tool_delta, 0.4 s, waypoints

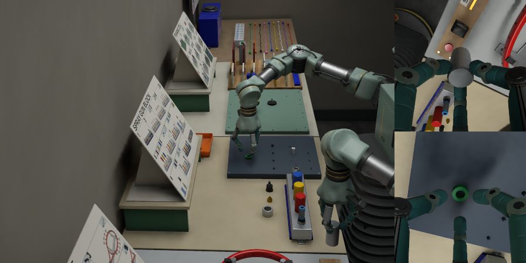R 150 994 1774, 0 100 0, 97 0 -25, 38, tips 0 -27 147, 23 13 147, -24 14 147. L 316 865 1116, 0 100 0, -58 0 -82, 26, tips 0 21 146, 18 -10 146, -18 -10 146. Base. Camera 1037, -2 46 89, 100 5 0

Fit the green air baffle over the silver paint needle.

R500500508500500559501t500500500i500500500m500500500 L500500500500500500485t501486493i480511488m521511488 B500500500
